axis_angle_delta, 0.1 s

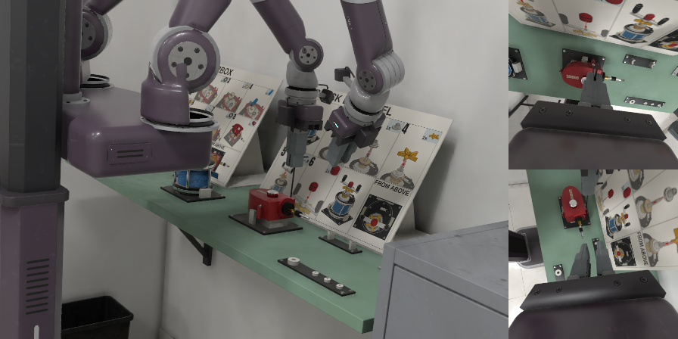R 406 -210 190, 21 57 -79, 97 -6 22, 16. L 433 -54 141, -1 0 -100, 0 -100 0, 2. Base. Camera -615 -1272 511, 59 77 -24, 80 -59 8

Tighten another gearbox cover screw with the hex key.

right position: 0.0 0.0 0.0
left position: 0.0 0.0 0.3; rotation: 0.02 0.00 1.00 25.5; gripper: 0.0
base: 0.0 0.0 0.0
